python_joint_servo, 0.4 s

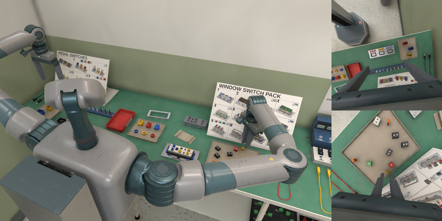R joints 81 58 -82 89 85 -90 77, 633 -438 57, 0 0 -100, 72 69 0, 21. L joints 1 112 9 101 113 -95 13, 436 587 301, 0 0 -100, 0 100 0, 128. Torso joints 662. Base. Camera -295 -442 992, 69 34 -64, 42 -91 -3
right.servo_j([1.413, 1.005, -1.439, 1.553, 1.482, -1.568, 1.349])
right.gripper.move(0.021)
left.servo_j([0.015, 1.951, 0.150, 1.762, 1.977, -1.649, 0.234])
left.gripper.move(0.128)
torso.move(0.662)
base.move(0.000, 0.000, 0.000)

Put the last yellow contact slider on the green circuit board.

right.servo_j([1.413, 1.002, -1.439, 1.556, 1.482, -1.569, 1.354])
